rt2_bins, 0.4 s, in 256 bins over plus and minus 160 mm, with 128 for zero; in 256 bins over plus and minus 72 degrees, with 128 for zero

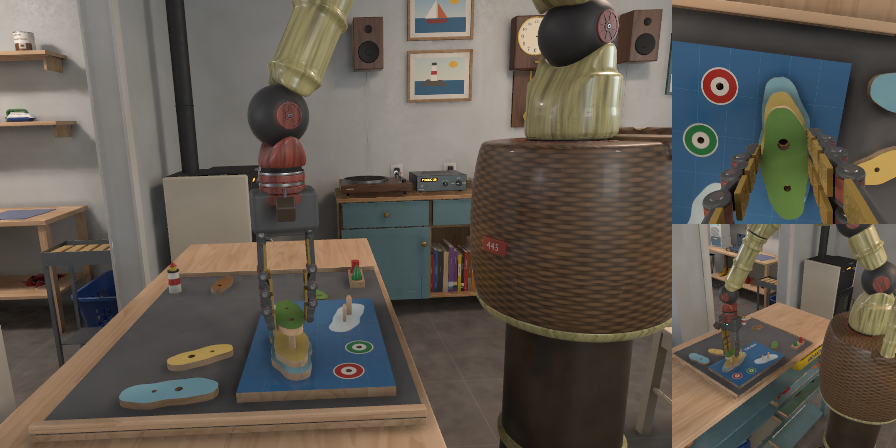R 609 39 99, 0 -1 -100, 98 -20 0, 43. Base. Camera 789 678 368, -37 -91 -21, -92 38 -3

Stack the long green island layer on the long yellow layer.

0 128 127 120 128 128 128 192 128 128 128
